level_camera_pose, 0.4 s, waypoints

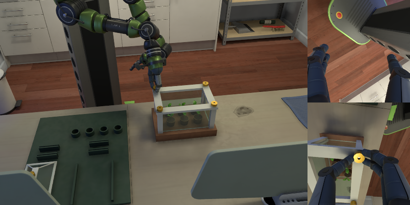R -11 714 991, 0 100 1, -29 -1 96, 15, tips 0 -18 146, 12 15 146, -12 14 146. L -97 936 1428, -31 94 14, -86 -34 38, 126, tips 0 75 145, 12 -74 147, -12 -74 147. Base. Camera 1640, -2 63 78, 100 3 0
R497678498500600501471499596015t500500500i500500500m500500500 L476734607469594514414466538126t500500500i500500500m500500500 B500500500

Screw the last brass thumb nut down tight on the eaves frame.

R497678498500600500564500577000t500512496i500494498m500493497 L476734607469594513414466538126
